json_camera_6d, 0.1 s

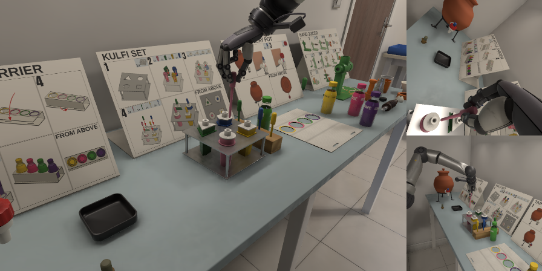R 68 -132 603, -6 89 46, -99 0 -13, 6, tips 13 28 104, 20 45 105, 6 48 105, -9 36 47. Base. Camera 399, 2 -89 -46
{"arm": {"position": [0.068, -0.132, 0.603], "rotation": [0.118, 0.463, -0.878, -0.991, 0.002, -0.133], "gripper": 0.006, "thumb": [0.013, 0.028, 0.104], "index": [0.020, 0.045, 0.105], "middle": [0.006, 0.048, 0.105], "ring": [-0.009, 0.036, 0.047]}, "base": [0.000, 0.000, 0.000]}

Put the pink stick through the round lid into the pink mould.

{"arm": {"position": [0.064, -0.121, 0.601], "rotation": [0.119, 0.458, -0.881, -0.991, -0.001, -0.135], "gripper": 0.000, "thumb": [0.014, 0.038, 0.101], "index": [0.018, 0.039, 0.103], "middle": [0.005, 0.042, 0.102], "ring": [-0.009, 0.036, 0.047]}, "base": [0.000, 0.000, 0.000]}
